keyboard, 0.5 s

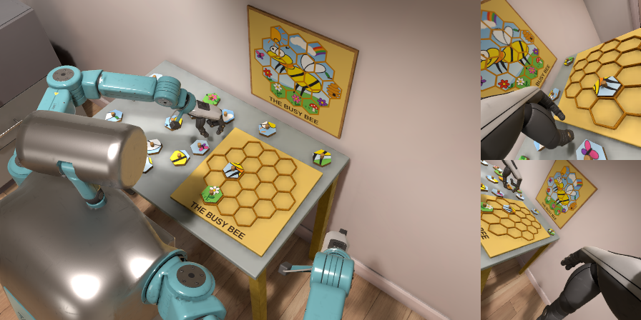R 148 912 383, 0 100 0, 40 0 92, 96, tips 15 -12 123, 21 106 124, 4 106 125. L -145 1027 875, 0 100 0, -97 0 -24, 12, tips 15 -28 124, 15 -66 125, 6 -43 74. Base. Camera 1104, -4 80 60, 100 5 0

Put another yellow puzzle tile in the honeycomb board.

L> a70 w115 q20
